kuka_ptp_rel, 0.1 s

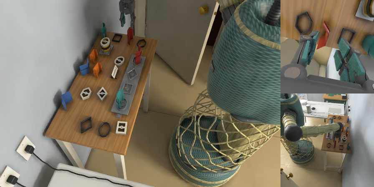R joints 148 61 22 117 -73 -68 -38, 619 -429 983, 0 0 -100, 96 -26 0, 46. Torso joints 631. Base. Camera 539 725 1811, 0 -60 -80, -100 -1 1

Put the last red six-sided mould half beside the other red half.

PTP_REL {A1 -0.63, A2 -0.15, A3 -0.22, A4 0.03, A5 -0.40, A6 0.75, A7 0.18}
